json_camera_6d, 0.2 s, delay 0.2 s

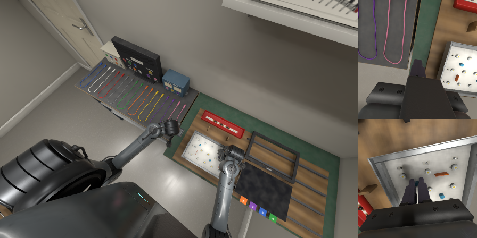R 276 245 783, 0 36 93, -50 81 -31, 11. L -9 74 773, 12 15 98, 87 46 -18, 0. Base. Camera 868, 0 -36 -93
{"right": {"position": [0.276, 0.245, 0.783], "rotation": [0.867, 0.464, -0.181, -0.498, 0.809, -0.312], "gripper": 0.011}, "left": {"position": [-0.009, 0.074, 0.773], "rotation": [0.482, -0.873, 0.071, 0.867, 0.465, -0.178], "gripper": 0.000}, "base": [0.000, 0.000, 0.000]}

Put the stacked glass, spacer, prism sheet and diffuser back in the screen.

{"right": {"position": [0.276, 0.244, 0.781], "rotation": [0.867, 0.464, -0.180, -0.498, 0.809, -0.313], "gripper": 0.025}, "left": {"position": [-0.009, 0.074, 0.774], "rotation": [0.483, -0.873, 0.071, 0.867, 0.465, -0.178], "gripper": 0.000}, "base": [0.000, 0.000, 0.000]}
